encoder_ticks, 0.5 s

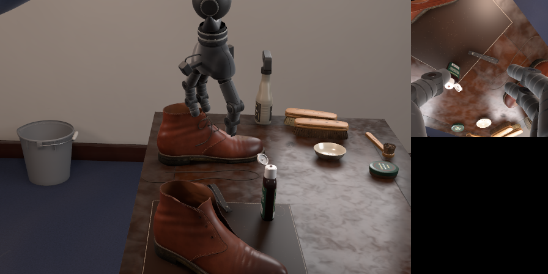R joints 115 30 -125 66 -66 27 45, 1019 -337 1015, 17 9 -98, 13 99 11, 86, tips 0 -57 177, 15 52 178, -15 52 178. Torso joints 618. Camera 77 -1238 1511, 66 65 -39, 71 -70 3
3355,2388,622,2793,1295,2353,2564,86,0,-57,177,15,52,178,-15,52,178,618

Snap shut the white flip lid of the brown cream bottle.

3275,2348,618,2587,1351,2387,2493,84,0,-56,176,15,51,178,-15,51,178,617
